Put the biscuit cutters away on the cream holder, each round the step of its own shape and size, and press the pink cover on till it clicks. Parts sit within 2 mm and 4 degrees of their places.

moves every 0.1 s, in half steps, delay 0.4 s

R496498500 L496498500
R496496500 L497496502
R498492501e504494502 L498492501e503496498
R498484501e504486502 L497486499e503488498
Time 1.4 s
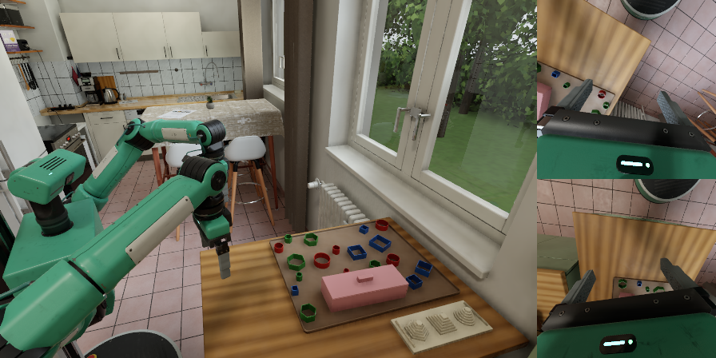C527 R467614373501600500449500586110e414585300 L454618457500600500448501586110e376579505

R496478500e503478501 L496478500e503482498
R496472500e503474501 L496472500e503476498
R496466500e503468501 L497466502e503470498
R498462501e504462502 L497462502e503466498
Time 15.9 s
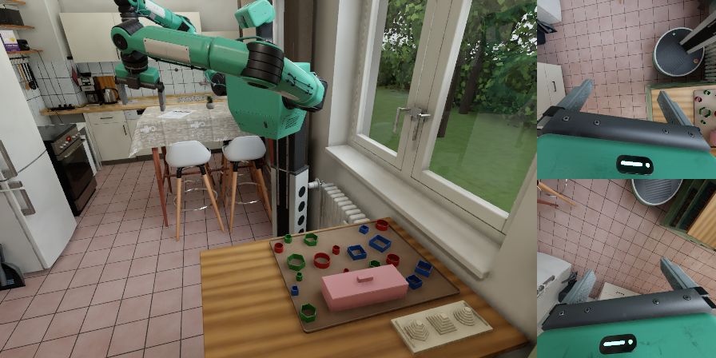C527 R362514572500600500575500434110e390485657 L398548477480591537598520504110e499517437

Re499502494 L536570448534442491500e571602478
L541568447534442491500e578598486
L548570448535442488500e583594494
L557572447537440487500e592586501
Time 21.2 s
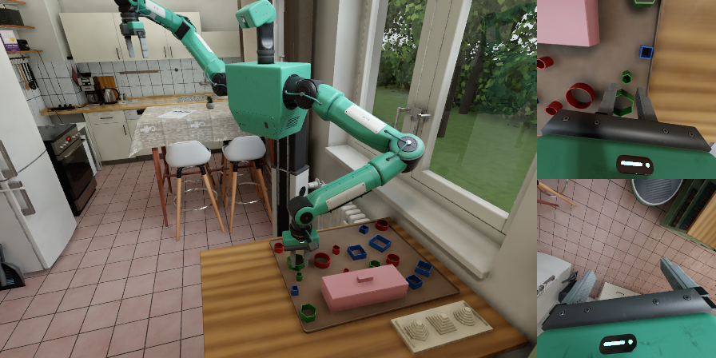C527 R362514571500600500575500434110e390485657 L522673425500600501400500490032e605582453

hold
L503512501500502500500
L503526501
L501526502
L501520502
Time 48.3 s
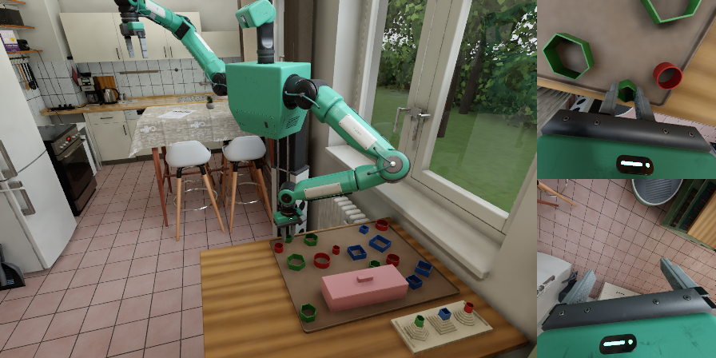C527 R362514571500600500575500434110e390485657 L516684475500600500406500465027e601597458

L507462400500502500500
L513474397
L519482395498502501500
L526488396500504500500
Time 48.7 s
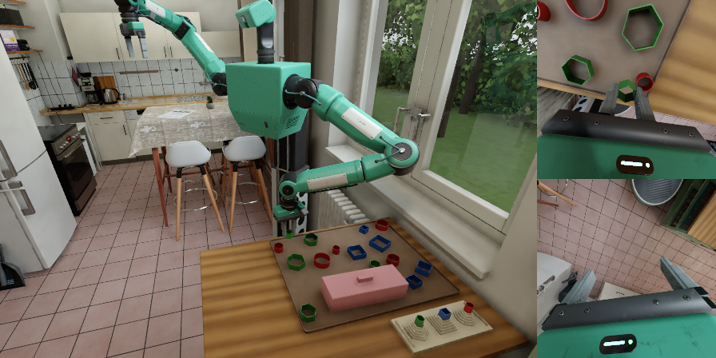C527 R362514572500600500575500434110e390485657 L516669462500600500406500466027e604586453

L531492397
L539496402
L544498403498502501500
L553498405
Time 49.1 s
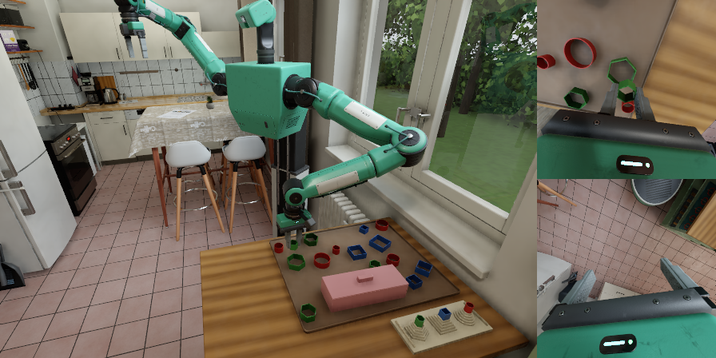C527 R362514571500600500575500434110e390485657 L519664439500600500405500468027e605576450

L559498411
L567498418499502498500
L573498423499504498500
L579498429
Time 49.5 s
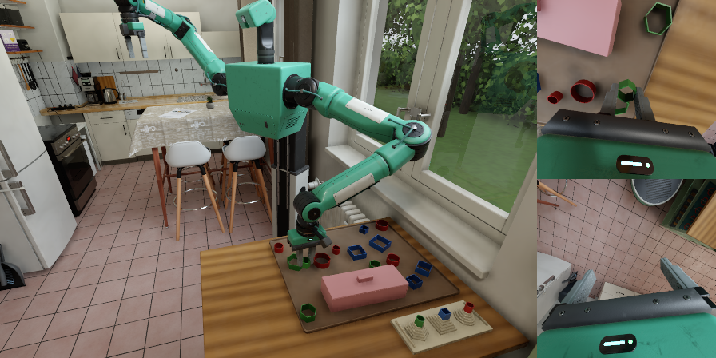C527 R362514571500600500575500434110e390485657 L528663416499600500405500469027e606571449

L585500435498502501500
L590498444
L594498450499502498500
L597498456
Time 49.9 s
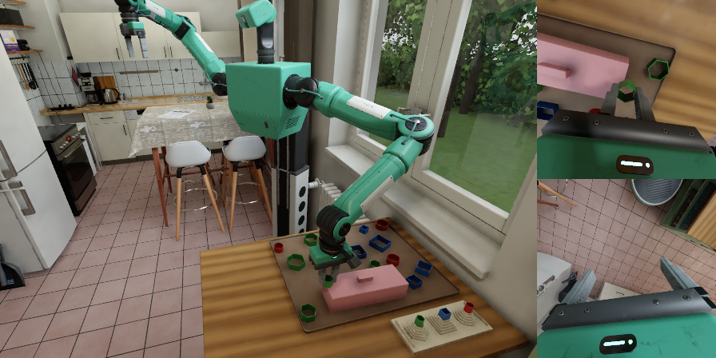C527 R362514571500600500575500434110e390485657 L543663397500600501404500471027e608567450

L600498461500502500500
L601500467
L602500471499502498500
L605500477499502498500
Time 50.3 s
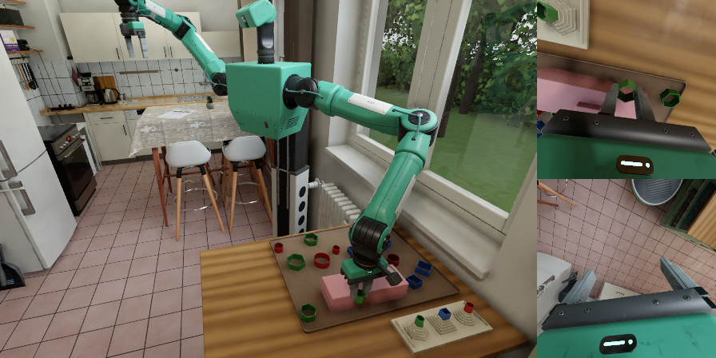C527 R362514571500600500575500434110e390485657 L563663384500600500404500473027e610563450

L597504483500502500500
L572514492
L543522498
L519514500
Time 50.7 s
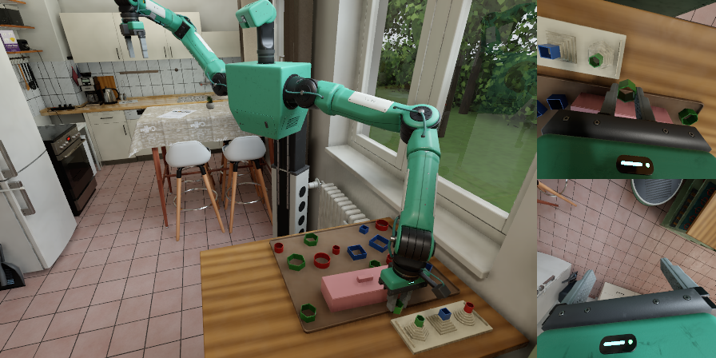C527 R362514571500600500575500434110e390485657 L586664376500600500403500474027e612560451

hold
hold
hold
L499498503
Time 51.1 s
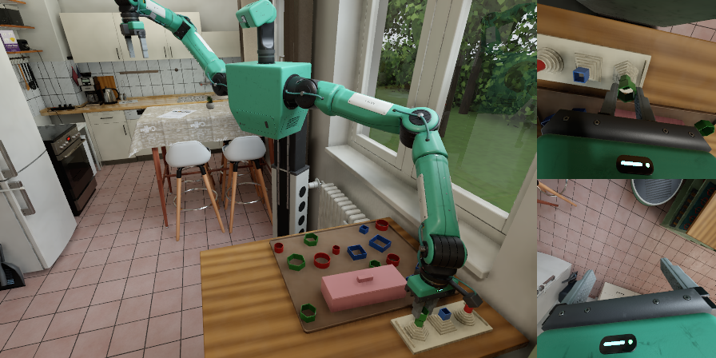C527 R363514571500600500575500433110e390485657 L600668374499600501403499475027e611562452

hold
L499500503
L500504504500502500500
L501514506
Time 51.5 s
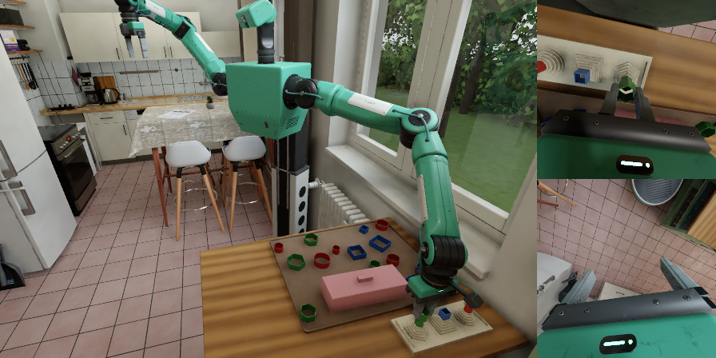C527 R362514571500600500575500434110e390485657 L600668374500600500403500475027e611563452

L500528504
L499530503
L499520503
L499508503
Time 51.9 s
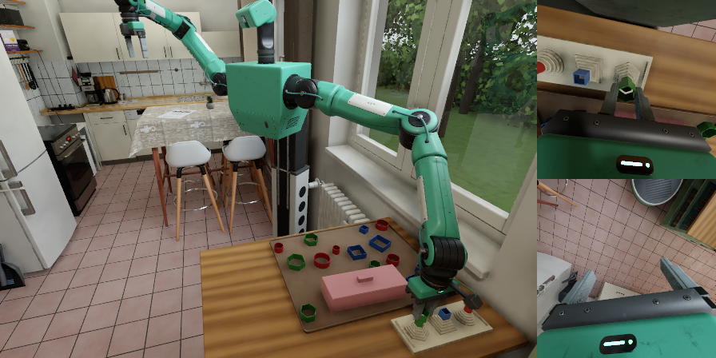C527 R362514571500600500575500434110e390485657 L600669374500600500403500476027e611563452

hold
hold
hold
hold
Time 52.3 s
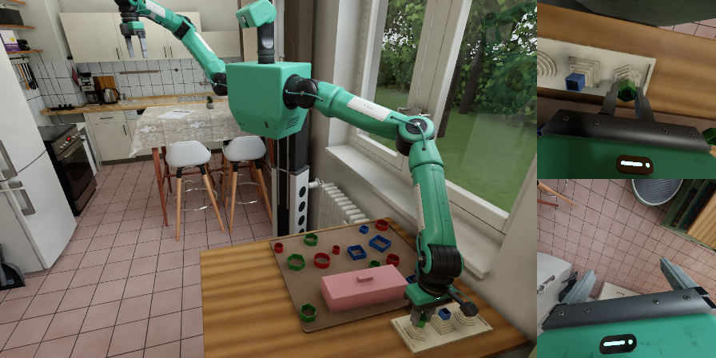C527 R362514571500600500575500434110e390485657 L600675374500600501403500476027e610568451

hold
L502500503500502500500
L502504503e495500496
L499506503
L499504503
L500504504
L501502502
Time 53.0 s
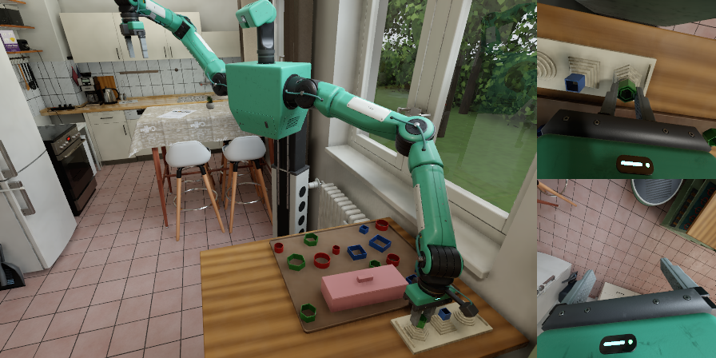C527 R362514571500600500575500434110e390485657 L600675374500600500403500476027e609569451

hold
hold
hold
L499498503500500500510
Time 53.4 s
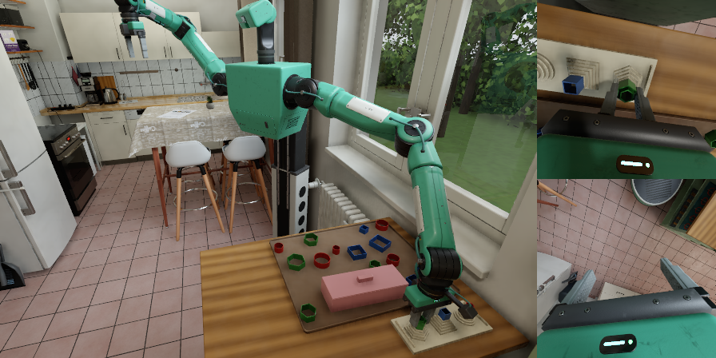C527 R362514571500600500575500434110e390485657 L600677374500600501403500476027e609569451

hold
hold
hold
L503480505
L506450510500502500500
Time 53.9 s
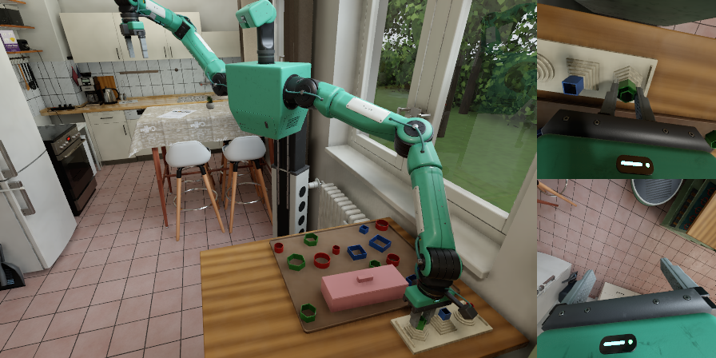C527 R362514571500600500575500434110e390485657 L600677374500600500403500476035e609570451

L518444534498508501500
L537466569498518501500
L550486594500526500503
L551496600500528500500
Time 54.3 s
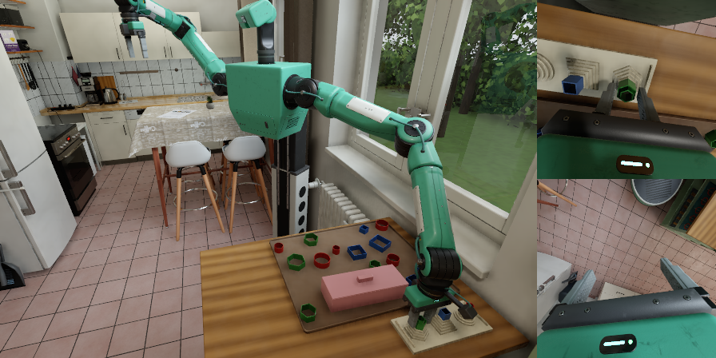C527 R362514571500600500575500434110e390485657 L600676374500600501403500476037e609568451

L545498601501528502500
L540498605503528501500
L531496605502528499500
L526496608500528500500
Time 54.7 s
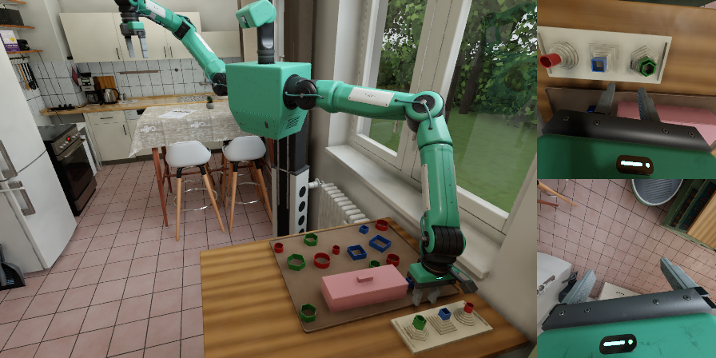C527 R362514571500600500575500434110e390485657 L607668387500600500401500489040e615548454

L519496610501528502500
L510498610501526502500
L502498608500526500500
L495498608500528500500
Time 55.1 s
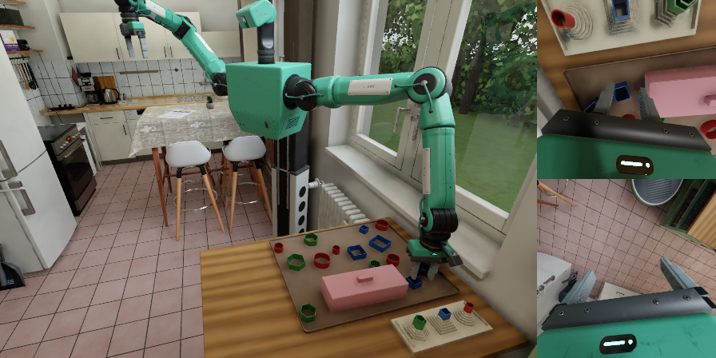C527 R362514571500600500575500433110e390485657 L616668409500600500401500511040e614532455

L487498606501528502500
L480498606501526502500
L472500605500526500500
L468502601500526500500
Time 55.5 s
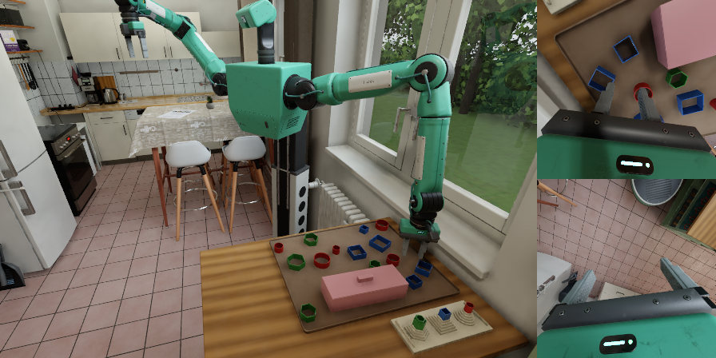C527 R362514571500600500575500434110e390485657 L619668433500600499405500531040e615524458

L463504597503526501500
L456506597501526502500
L452512594500526500500
L449520589500526500500
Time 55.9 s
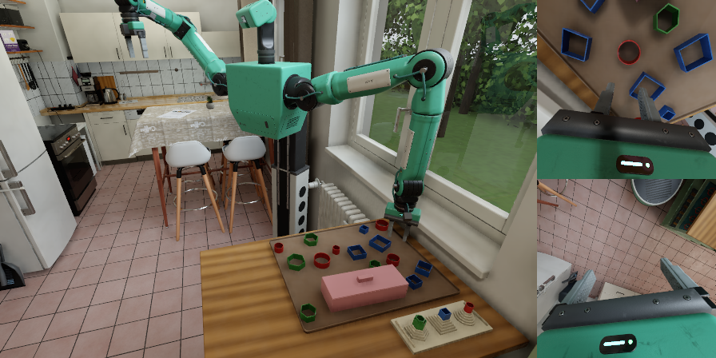C527 R362514572499600500575500433110e390485656 L615669457500600499414500551040e611521455

L455528576500522500500
L471536548500512500500
L484534524
L493518509501502502500
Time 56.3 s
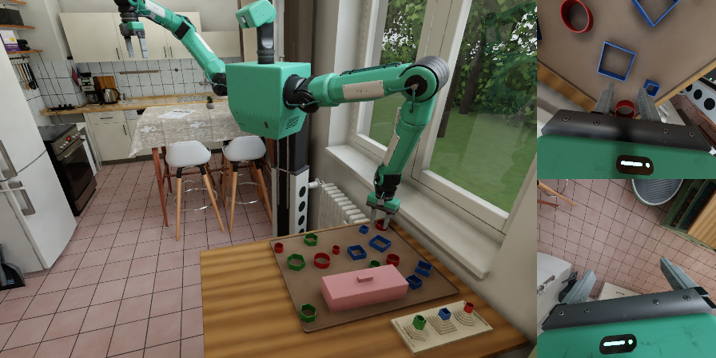C527 R362514571500600500575500434110e390485657 L605670478500600500426500567040e606528448

hold
L500498500500500500500
L501498502
hold
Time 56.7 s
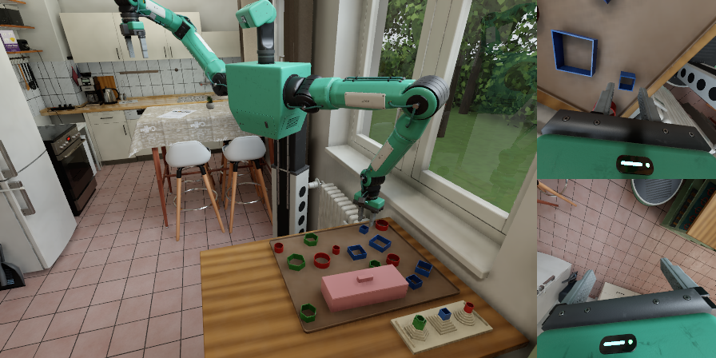C527 R362514571500600500575500434110e390485657 L598678489500600500433500575040e610540449

hold
hold
L503500501
hold
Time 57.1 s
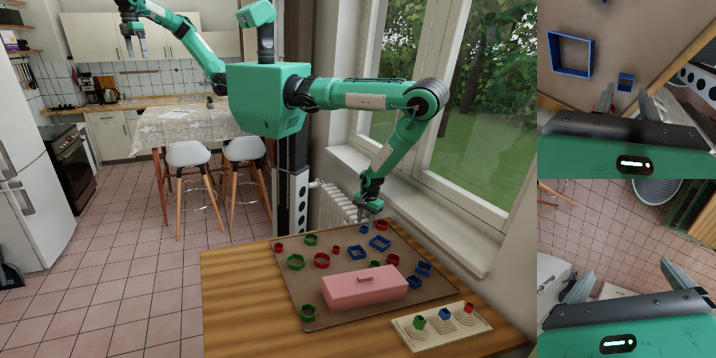C527 R362514571500600500575500434110e390485656 L598678489500600500434500575040e610541450

L501500502
hold
hold
L500514500
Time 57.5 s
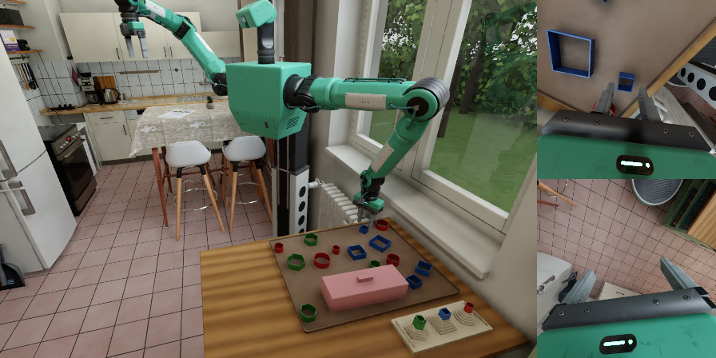C527 R362514571500600500575500434110e390485657 L598678489500600500434500575040e610541450

L501528497
L501530497
L500524500
L501514502
L501506502
L501502502
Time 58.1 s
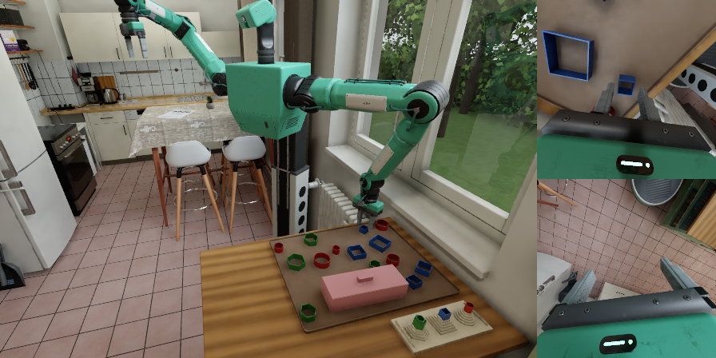C527 R362514571500600500575500434110e390485657 L598682489500600500434500575040e612543451

hold
hold
L501498502500500500481
hold
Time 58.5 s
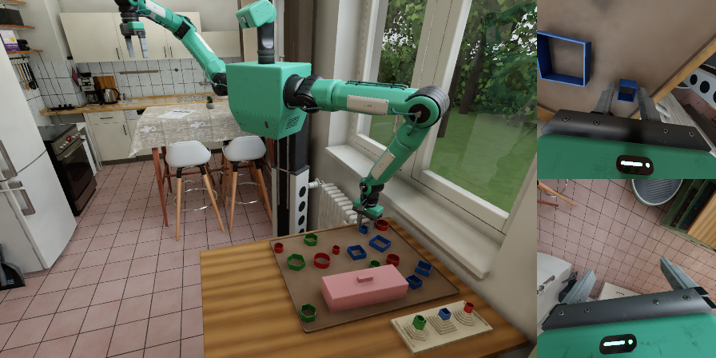C527 R362514571500600500575500434110e390485656 L598686489500600500434500575040e614547453

hold
hold
L500494500
L502464492
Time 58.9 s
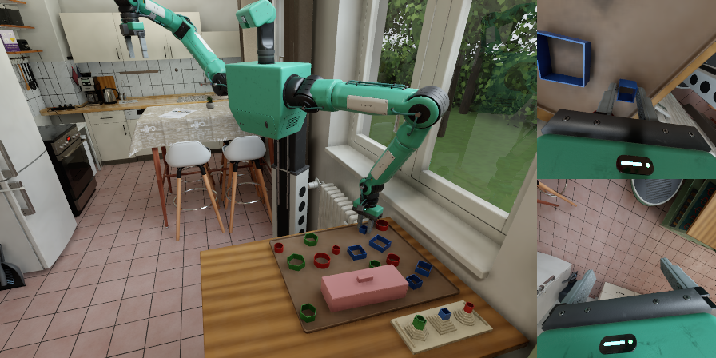C527 R362514571500600500575500434110e390485656 L598686489500600500434500575028e614547453

L505434481500502500500
L509422457500508500500
L514428433500512500500
L517444415500512500500
L520462406500512500500
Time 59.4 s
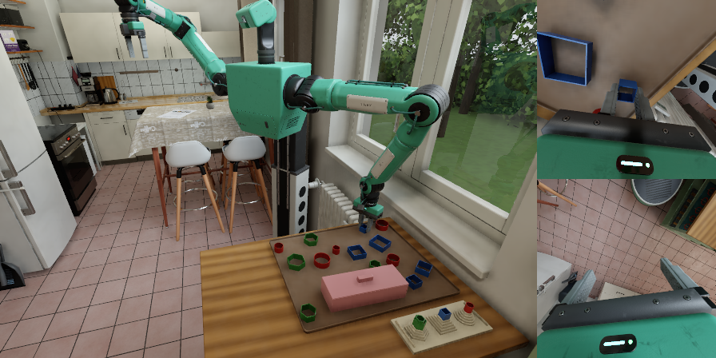C527 R362514571500600500575500434110e390485656 L599682488500600500434500575027e612544451

L525478401500514500500
L524486397498514501500
L523492395498512501500
L523496395500512500500
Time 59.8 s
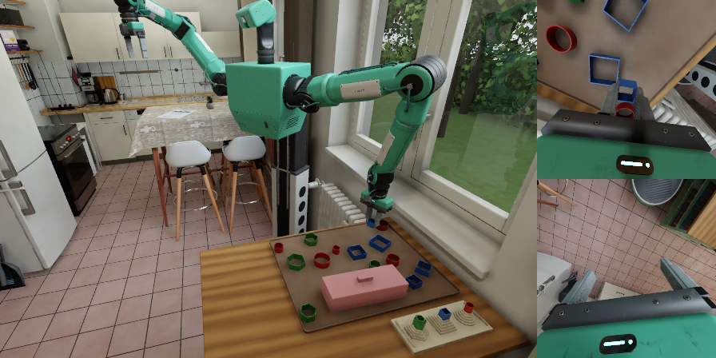C527 R362514571500600500575500434110e390485656 L601667474500600500440500580027e601524445

L524498392500514500500
L522498393497514499500
L521498396497512499500
L523498395500512500500
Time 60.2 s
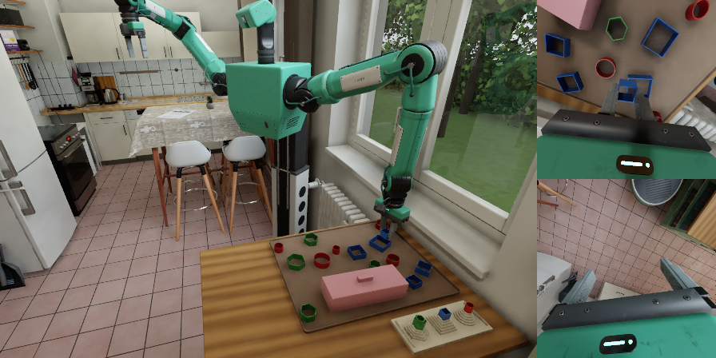C527 R362514571500600500575500434110e390485657 L606663450500600500448500585027e603516450

L523498395500514500500
L523498395497514499500
L523498395497512499500
L521500396499512498500
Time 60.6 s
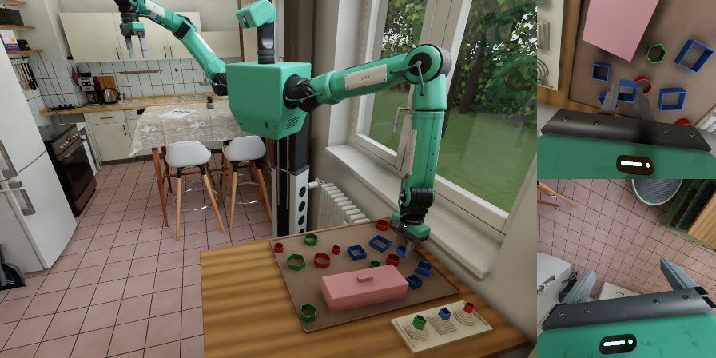C527 R362514571500600500575500434110e390485657 L610663426500600500457500590027e609520454

L520502394499514498500
L520506402497512499500
L516514430497508499500
L510522462
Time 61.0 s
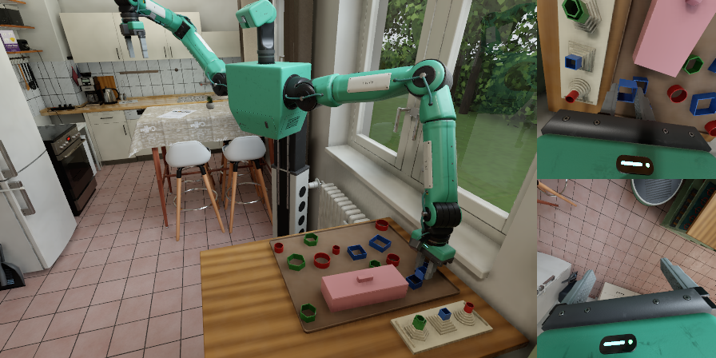C527 R362514571500600500575500434110e390485657 L615663402499600500466500594027e613531454

L502516485
hold
L499496503
hold
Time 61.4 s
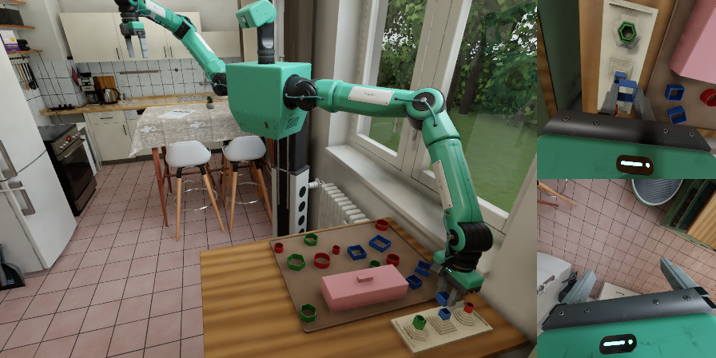C527 R362514571500600500575500434110e390485657 L620665381500600500474500597027e614551453

hold
hold
hold
L498496504
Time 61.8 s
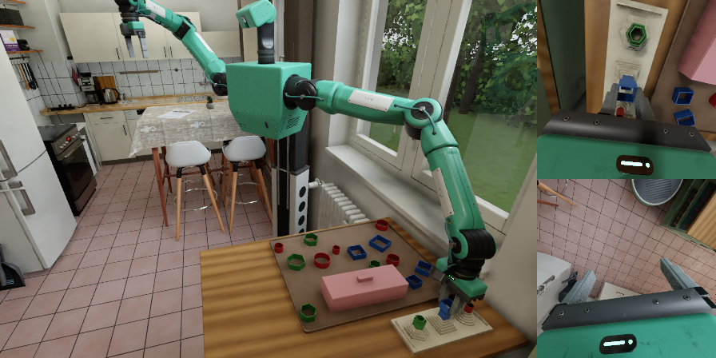C527 R362514571500600500575500434110e390485657 L620667379500600499475501597027e614556453

hold
hold
hold
hold
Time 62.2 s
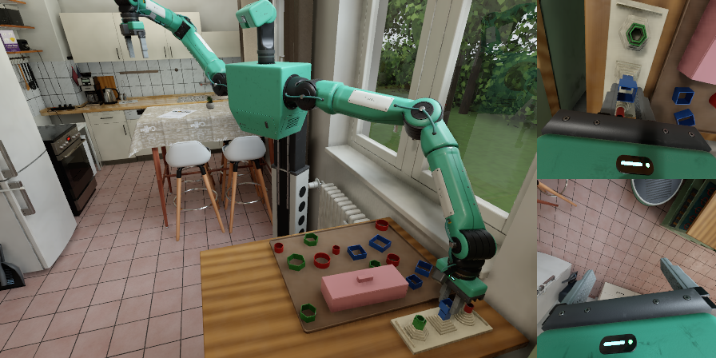C527 R362514571500600500575500434110e390485657 L620667379500600499475501597027e614556453

L502504503
L504514502
L502530503
L499542503
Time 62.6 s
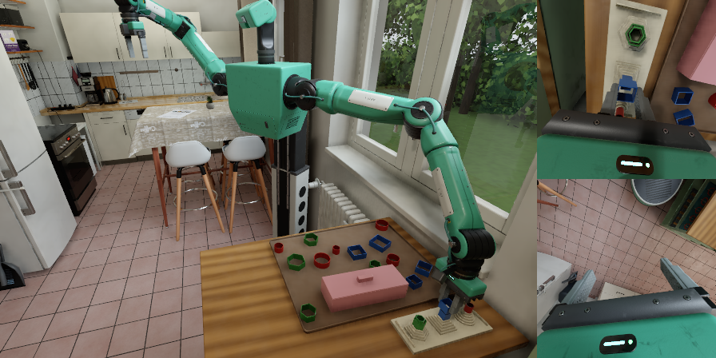C527 R362514571500600500575500434110e390485657 L620667379500600499475501597027e614555453

L499534503500500500500
L501518502
L501506502
L499504503
